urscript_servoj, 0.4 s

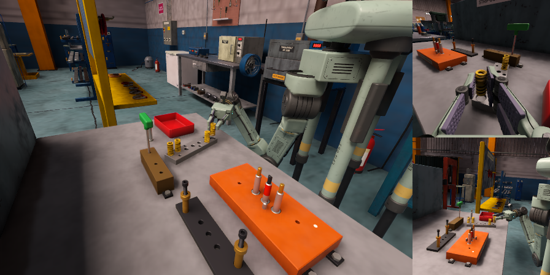R joints 94 19 -61 138 -67 94 -36, 531 42 67, 22 97 -14, 97 -23 0, 19. Torso joints 601. Base. Camera 497 738 364, 8 -89 -45, -99 -10 3
servoj([1.6384, 0.3391, -1.0594, 2.4141, -1.1774, 1.6460, -0.6279])
rq_move(215)
set_torso([0.601])
set_base([0.000, 0.000, 0.0000])

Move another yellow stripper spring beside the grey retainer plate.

servoj([1.6675, 0.2815, -1.0854, 2.4063, -1.2087, 1.6956, -0.6463])
rq_move(231)
set_base([0.000, 0.000, -0.0002])
